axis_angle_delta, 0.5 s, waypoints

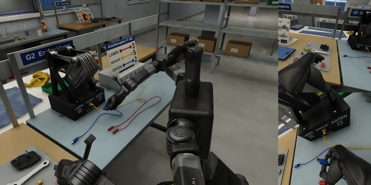R 507 -96 76, 17 86 -47, 71 -44 -54, 3, tips 18 33 106, 18 58 108, 7 45 63, -10 43 56, -22 42 51. L 380 370 171, 11 -64 -76, -99 -17 0, 96, tips 15 12 123, 21 -106 124, 4 -106 125, -13 -107 122, -28 -104 102. Base. Camera 20 753 757, 27 -82 -50, -95 -31 0

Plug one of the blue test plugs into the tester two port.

right position: -2.6 -19.4 0.7; rotation: 0.63 0.47 -0.62 28.3; gripper: 0.0; thumb: 0.1 1.0 -0.5; index: 0.2 -1.1 -0.6; middle: 0.0 0.0 0.0; ring: 0.0 -0.1 0.0; little: 0.0 0.0 0.0
left position: 0.0 0.0 0.0; rotation: 0.86 -0.37 0.35 0.1; thumb: 0.0 0.0 0.0; index: 0.0 0.0 0.0; middle: 0.0 0.0 0.0
base: 0.0 0.0 0.0
